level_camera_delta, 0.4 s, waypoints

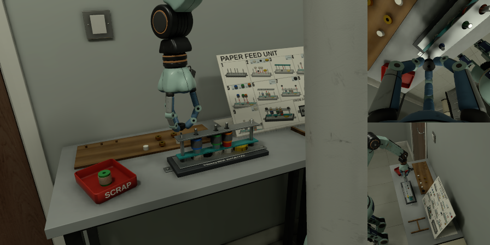R -25 231 636, 0 100 0, 57 0 -82, 21, tips 0 -18 146, 16 10 146, -16 10 146. Base. Camera 357, -2 34 94, 100 7 0

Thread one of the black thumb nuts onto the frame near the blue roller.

R500504500500500500485t500513494i484490491m516491492 B500500500
